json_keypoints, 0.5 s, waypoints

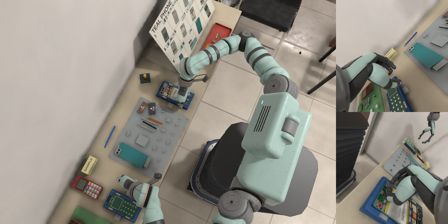R 423 -115 17, -10 2 -99, 4 100 1, 5, tips 15 25 90, 15 49 92, 5 36 56. L 469 308 119, 0 0 -100, -100 0 0, 30, tips 12 -18 104, 20 -61 105, 5 -61 105. Base. Camera 307 298 1257, 13 -26 -96, -91 -42 0
{"right": {"points": [435.4, -117.3, 136.0, 422.9, -127.8, 16.5, 423.8, -102.7, 16.8], "thumb": [14.8, 25.2, 90.5], "index": [15.5, 49.5, 91.6], "middle": [5.3, 36.5, 55.8]}, "left": {"points": [468.5, 308.8, 239.5, 443.4, 308.3, 119.5, 493.9, 308.4, 119.5], "thumb": [12.4, -17.9, 104.5], "index": [19.9, -61.0, 105.1], "middle": [5.2, -60.9, 105.0]}, "base": [0.0, 0.0, 0.000]}

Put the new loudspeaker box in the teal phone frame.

{"right": {"points": [435.4, -116.6, 135.8, 422.9, -127.4, 16.3, 423.8, -101.7, 16.6], "thumb": [15.2, 24.4, 90.4], "index": [15.5, 50.1, 91.5], "middle": [5.3, 36.4, 55.9]}, "left": {"points": [468.5, 309.0, 239.3, 443.4, 308.6, 119.3, 494.0, 308.6, 119.4], "thumb": [12.5, -18.2, 104.5], "index": [20.3, -61.6, 105.1], "middle": [5.2, -61.0, 104.9]}, "base": [0.0, -0.1, 0.000]}
